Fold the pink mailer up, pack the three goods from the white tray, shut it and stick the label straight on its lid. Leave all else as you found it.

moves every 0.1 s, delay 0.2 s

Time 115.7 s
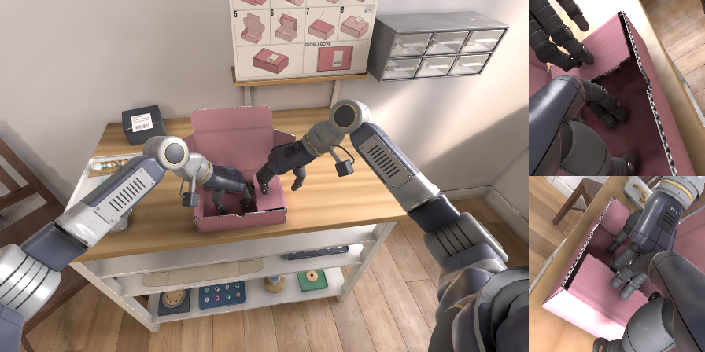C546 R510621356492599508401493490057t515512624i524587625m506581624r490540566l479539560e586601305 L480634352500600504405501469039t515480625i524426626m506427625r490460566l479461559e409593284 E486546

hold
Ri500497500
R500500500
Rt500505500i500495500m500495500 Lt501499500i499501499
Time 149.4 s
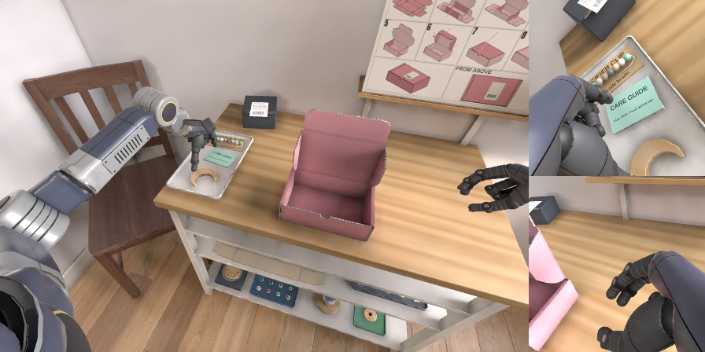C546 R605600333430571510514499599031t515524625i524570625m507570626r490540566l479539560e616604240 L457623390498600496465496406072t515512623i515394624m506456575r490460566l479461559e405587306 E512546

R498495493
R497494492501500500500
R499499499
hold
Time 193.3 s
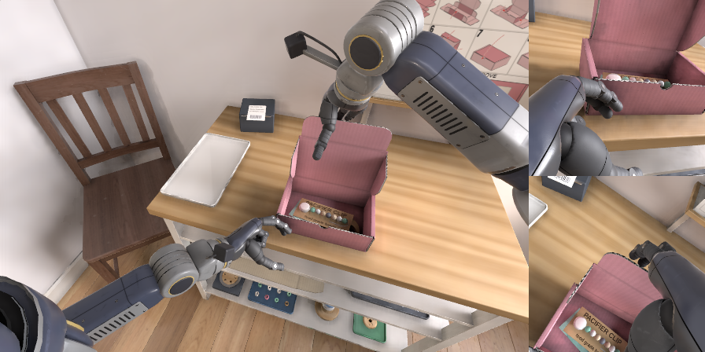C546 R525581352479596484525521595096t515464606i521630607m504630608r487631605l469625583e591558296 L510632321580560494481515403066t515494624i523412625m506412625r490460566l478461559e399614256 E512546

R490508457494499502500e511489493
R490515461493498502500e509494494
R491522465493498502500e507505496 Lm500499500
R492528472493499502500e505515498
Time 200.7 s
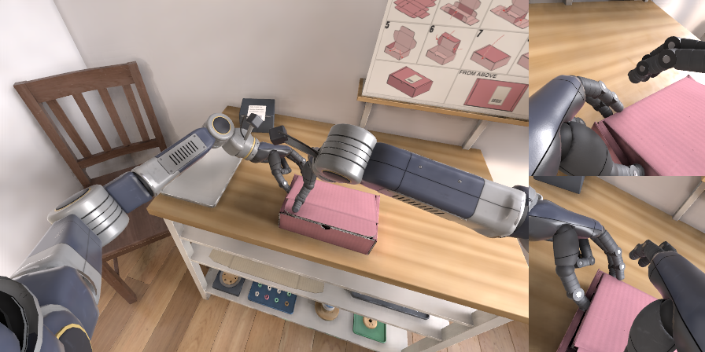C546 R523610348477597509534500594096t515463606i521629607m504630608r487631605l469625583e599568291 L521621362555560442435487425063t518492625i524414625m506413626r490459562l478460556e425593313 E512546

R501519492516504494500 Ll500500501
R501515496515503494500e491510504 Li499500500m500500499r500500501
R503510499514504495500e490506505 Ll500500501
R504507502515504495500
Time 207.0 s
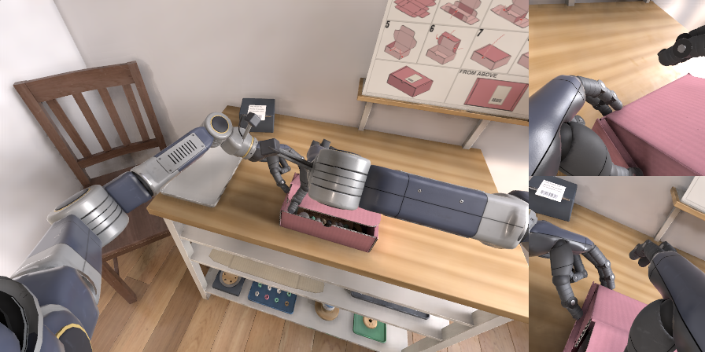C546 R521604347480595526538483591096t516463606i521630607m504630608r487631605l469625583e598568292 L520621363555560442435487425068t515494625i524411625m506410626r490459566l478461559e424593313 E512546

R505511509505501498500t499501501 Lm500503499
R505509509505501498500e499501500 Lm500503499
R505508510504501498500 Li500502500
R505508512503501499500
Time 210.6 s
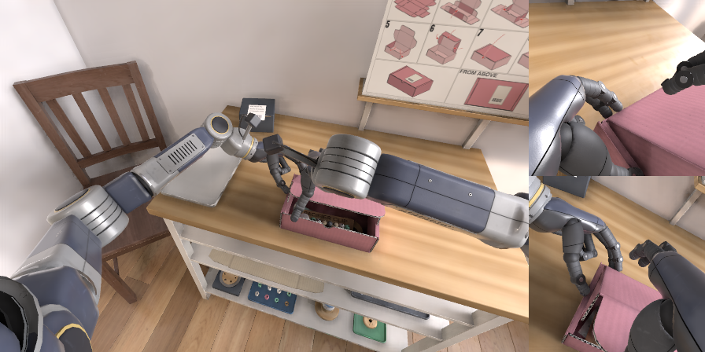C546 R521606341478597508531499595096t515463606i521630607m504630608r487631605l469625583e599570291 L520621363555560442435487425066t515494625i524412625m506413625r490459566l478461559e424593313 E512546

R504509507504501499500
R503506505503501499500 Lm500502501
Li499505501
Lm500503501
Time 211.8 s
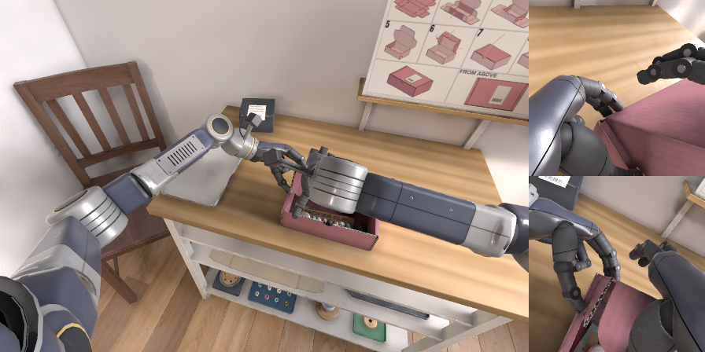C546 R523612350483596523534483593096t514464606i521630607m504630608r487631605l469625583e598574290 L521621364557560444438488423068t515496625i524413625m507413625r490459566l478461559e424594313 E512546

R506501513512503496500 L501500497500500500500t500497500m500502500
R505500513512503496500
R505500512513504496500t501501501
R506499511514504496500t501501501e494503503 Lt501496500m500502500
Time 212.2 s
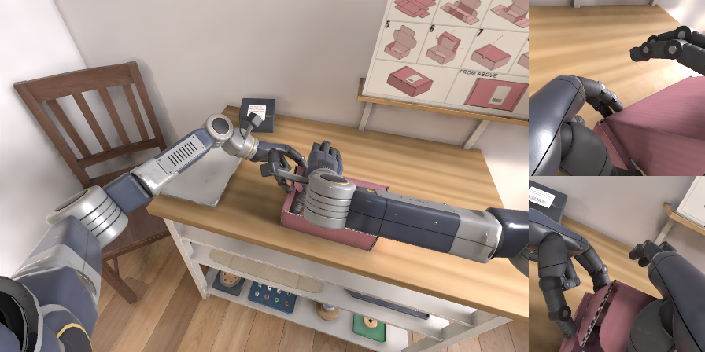C546 R525612356489591540536465587096t515463606i521630607m504630608r487631605l469625583e597575291 L521621364557560444438488423068t514496624i524413625m506413625r490459566l478461559e424594313 E512546

R504500508511503498500
R501500502507502499500
R497501491501500501500 Lt501497500
R493500481496498503500 Lt501497500
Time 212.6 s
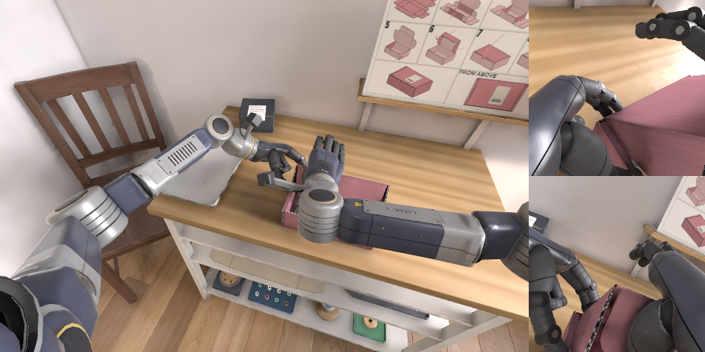C546 R527611360497583555537450578096t515464606i521630607m504630608r487631605l469625583e595576292 L521621364558560444438488423067t515494624i524413625m506412625r490459566l478461559e424594313 E512546

R491498474494498503500e501501499
R490497472494499503500e500499501 Li500503501m500501500
R492496475494499502500e499500501 Li500502501
R496497486496499501500e499498501
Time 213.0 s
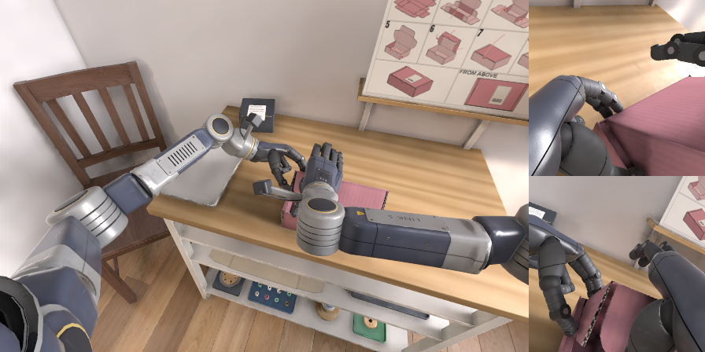C546 R524611351494586550537455581096t515464606i521630607m504630608r487631605l469625583e595577291 L521621363557560444438488423065t515494624i524414625m506414625r490459566l478461559e424594313 E512546

Re500499500 Li499501500m500499500
R500499499 Li499500500
Rt500500499 Lm500498500
R500499498 L500499499t499499500i500499499m500499500
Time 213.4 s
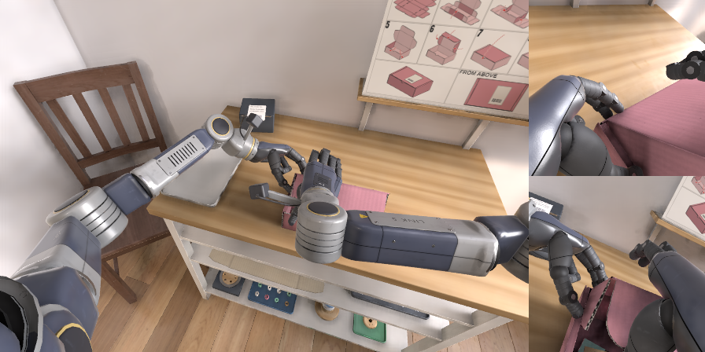C546 R522610346492588546537460584096t516464607i521630607m504630608r487631605l469625583e595577292 L521621363557560444438488423063t516493624i524415626m506414625r490459566l478461559e424594313 E512546

R498498494499500501500 L501500499
R498493494498499502500t499499500 L501501498t499500500
R502481501498499503500 Lt499501500i500499500
R505473507499500504500e508488498
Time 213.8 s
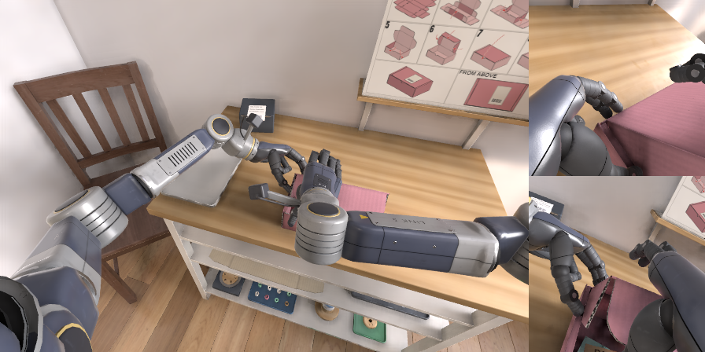C546 R522610345491589545537461584096t515464606i521630607m504630608r487631605l469625583e595577292 L521621363557560444437487423065t516493624i523414625m506413625r490459566l478461559e424594313 E512546

R505475510
R504482510t501500500 Lt498501500
R503491505
R501497501
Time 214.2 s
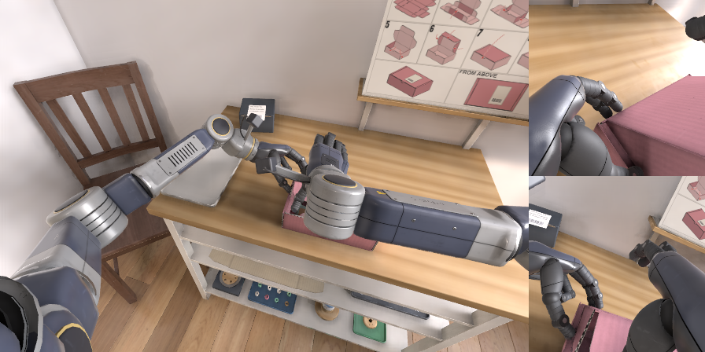C546 R523600349487589543538464585096t514463606i521630607m504630608r487631605l469625583e597573291 L521621363557560444437487423066t516493624i523413625m506413625r490459566l478461559e424594313 E512546

Lt497501500
hold
R500499498t500505505i500494506m500494506r500493506l502495506
R499497495501500498500t500512510i500488510m500488510r500487510l502490511 L501500498
R498495493501500496500m500488510r500486510l502489511 L502500498
R497494492501500496500t500509507i500488509m500487509r500487509l501489510 Lt497501500
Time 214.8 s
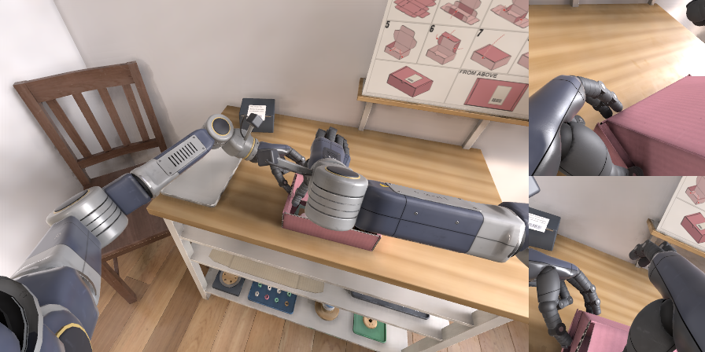C546 R524598350487589543538464585096t516464607i521628608m504629609r487630606l470624585e597572291 L521621363557560444438487423066t516493624i523413625m506413625r490459566l478461559e424594313 E512546

R498494492501501496500t500499500i500489507m500488507r500488507l501489509 L501501498t497501500
R498494492501501496500t500492493i500488507m500488506r500488505l500490507
R497494492500500496500i500487506m500488504r500488503l500490506
R497494492500500495500i500489504m500489502r500490501l500491505
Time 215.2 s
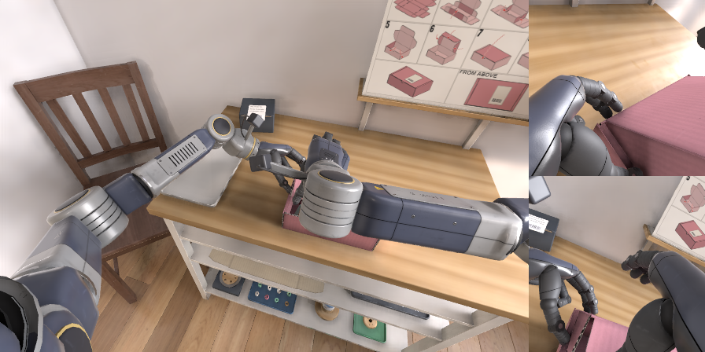C546 R523596347493589545537460584096t516475617i521613620m504613622r487612619l472610599e595570293 L521621363557560444437487423066t515494624i523413625m506413625r490459566l478461559e424594313 E512546

R498495493500501496500i500490501m500489500r500487501
R498497494498500498500t500499499i500488500m500488500r500487500e495493503
R499498496497500499500t500498498i500490499m500488500r500488500l501495502
R500499497497500499500t500498498i500488500m500488500r500488500l501492503
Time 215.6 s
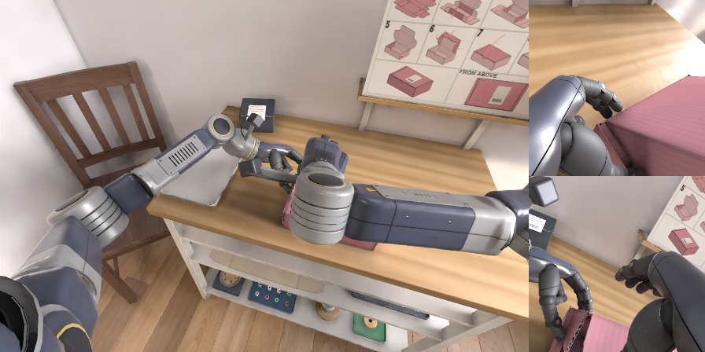C546 R522594344499589545534458584096t515466609i521598626m504598625r487597622l472598606e591567296 L521621363557560444437487423066t515494625i523413625m506413625r490459566l478461559e424594313 E512546

R500501498496499500500i500488500m500488500r500488500
R500502499496499501500i500487500m500488500r500489500l500488502
R501502500496500501500t500503503i500499500m501500500r500498500
R501502500496500501500t500501501i500499500m500499500r500499500
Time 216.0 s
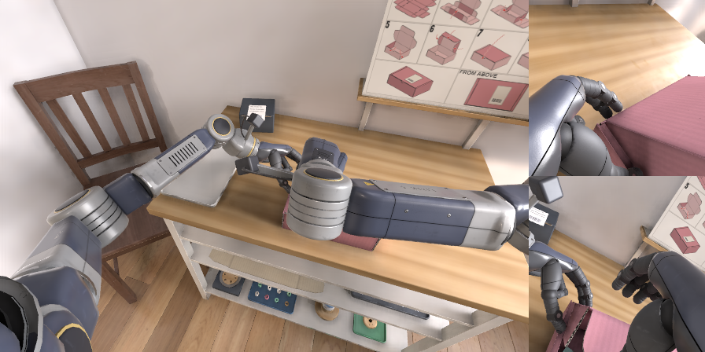C546 R522594342499591540533462586096t515464607i521583625m504583625r487581622l473590609e591566296 L521621363557560444437487423066t515494625i523413625m506413625r490459566l478461559e424594313 E512546

R500502500496499502500t500506506i500497500m500496500r500498500l500497499
R500502500496499502500t500510508m500495500r500497500l500497500
R501501500496500501500i500496500m500496500l500496500
R501501500496500501500t500507504
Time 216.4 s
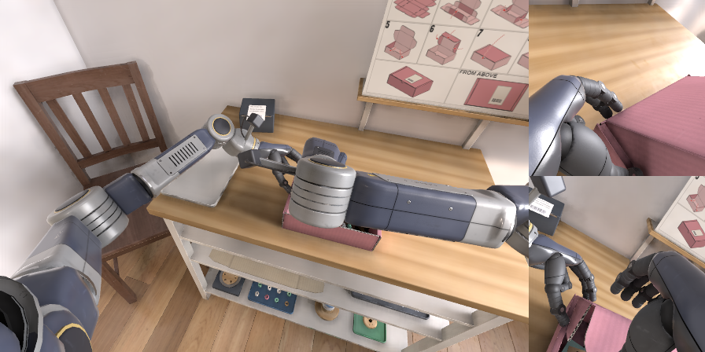C546 R522595343497594534533469589096t515466609i521578625m504578625r487577622l473581609e591567296 L521621363557560444437487423066t515494625i523413625m506413625r490459566l478461559e424594313 E512546

R501502500496499501500t500511505 Lt496500499
R501503500496499501500t500512506
R500502499497499502500t500510505
R500502499497499502500t500509504
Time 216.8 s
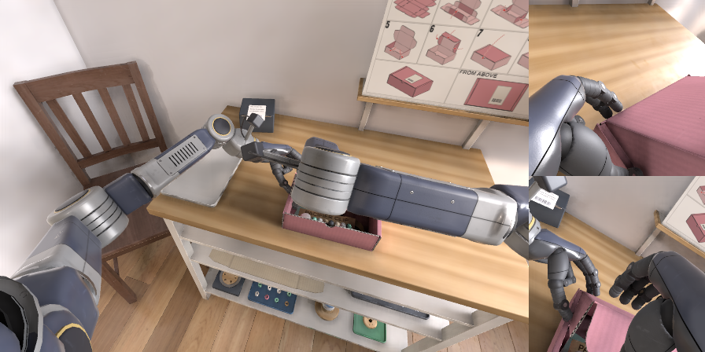C546 R522596343495596528533475591081t515478618i521574625m504574625r487575622l473577609e592568295 L521621363557560444437487423067t515494624i523413625m506413625r490459566l478461559e424594313 E512546

R500503499t500510502 Lt497500500
R500506498504501498500t500510501
R500509497510502496500t500510500e499501501
R499509496513502496500t500512500e496500502 Lt497499501
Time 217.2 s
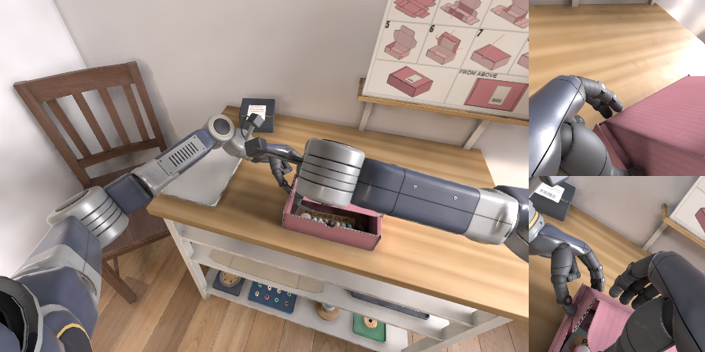C546 R522597343493597524533480592067t515492624i521574625m504574625r487575622l473577609e593569295 L521621363557560444438487423067t515494624i523413625m506413625r490459566l478461559e424594313 E512546

R500510497513502496500t500505501i500499500m500499500r500498500l500498500e495504502
R501513502513502496500t500514501i500492499m500495499l500494500e495505502
R503516507509501497500t501527500i499485497m500491498r500496499
R505517512497500501500t502537497i499484496m500490497r500495499
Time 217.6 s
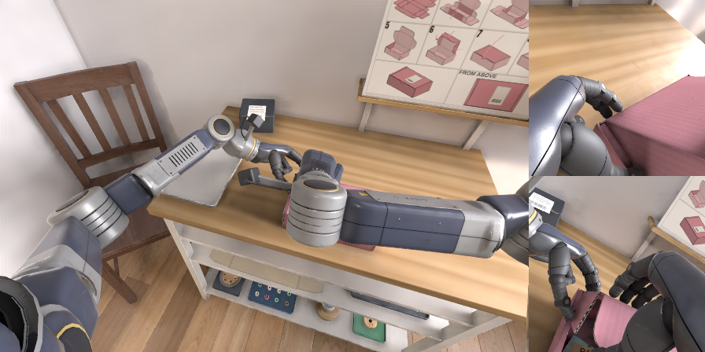C546 R522602343500591541533462586058t515501624i521574625m504575625r487575622l473576609e591570296 L521621363557560444438487423066t515494625i523413625m506413625r490459566l478461559e424594313 E512546

R506518514487499504500
R506520512486499504500m500491498l500498500 L502502498500501501500t497501499
R505522508492500503500
R504521501501502500500t501535496i500486497m500490499e499507499 Li500504500m501504500
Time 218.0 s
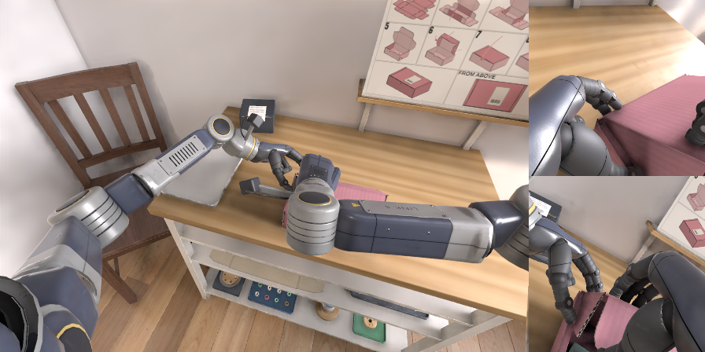C546 R522606347500591542533460586059t515498624i521570624m504574624r487574621l473571609e592572296 L521621364558560444438488422068t515493625i524410625m506409625r490459566l478461559e425594314 E512546

R501513494510503497500t501520494i500486498m500487499r500498500l500498500 Lt499500500m500503500
R499512491515503495500t500511497i500490500m500489501 Lt500499500m500501500
R498510491514502496500t499502499i500495501m500492501 Lt501499500i500502501
R499507494507501498500t499497500i500500501m500496500 Lm500499500
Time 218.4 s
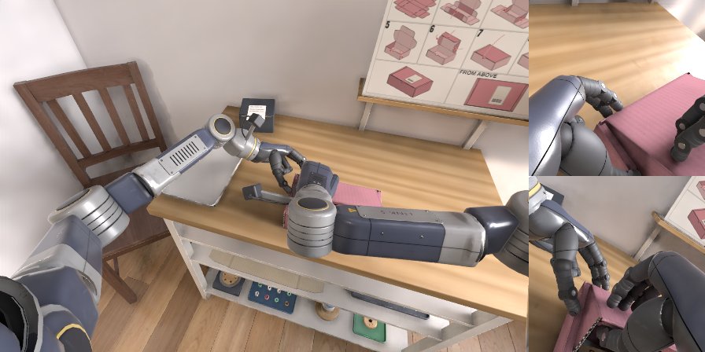C546 R523613347502589545533457584018t517527624i521557622m504563623r487569621l473569610e591574295 L522621363556560444437487423067t513495624i524412625m507413625r490459566l478461559e425594313 E512546

Rt500495500i500502501m500497499r500501501l500499500 Lt501499500
Rt500496500i500503501 Li499500500
Rt501497500m500498499
R501501499t501499500 Lt501499501
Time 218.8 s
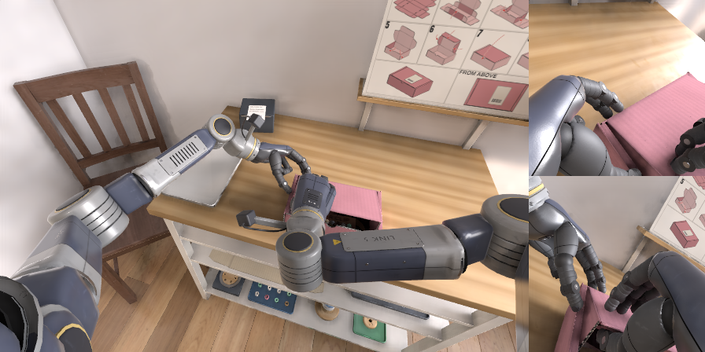C546 R523615345506582557533444576023t515520624i521555624m504561626r487569621l473568610e588577296 L522622363556560444437487423066t514495624i524414626m506413625r490459566l478461559e425594313 E512546

Rt500501500i500501500r500499500
Rt500501500i500501500 Lt502499500i500500499
hold
hold
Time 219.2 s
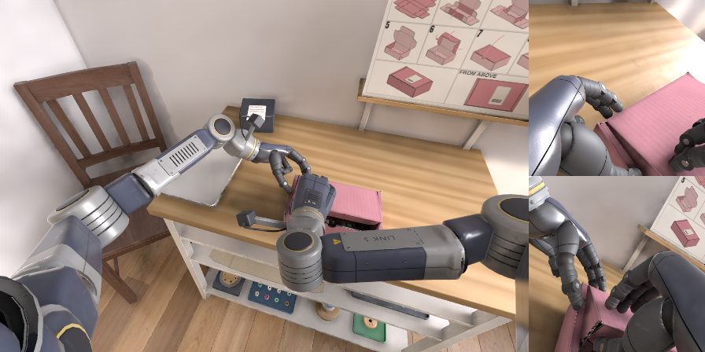C546 R523615345506582557533445577032t515513624i521557625m504562626r487569622l473568610e588577296 L522621363556560444437487423066t514494625i523413626m506413625r490459566l478461559e425594313 E512546

Ri500501500
hold
R499500496498500501500t501503500
R497499491495499502500
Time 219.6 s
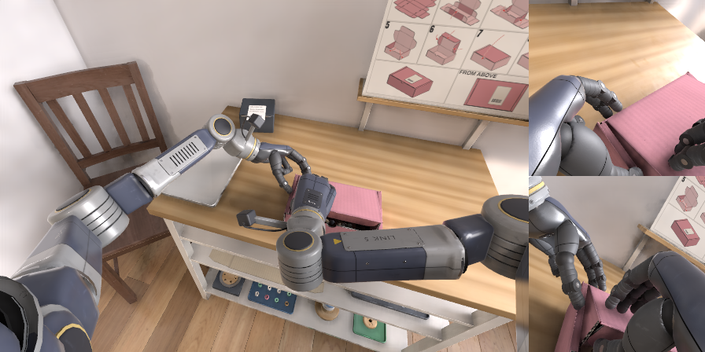C546 R523615345506582556533445577034t515511624i521558625m504562626r487569622l473568610e588577296 L522622363556560444437487423066t515494624i523413625m506413625r490459566l478461559e425594313 E512546

R497499488491499503500m500496499e503498499 Li500500501
R497499488487498504500e506499497
R498501490484498505500e510501495
R499503494483498506500t500508500i500511501m500510499r500504500l500507500e511502494 Lt499499501
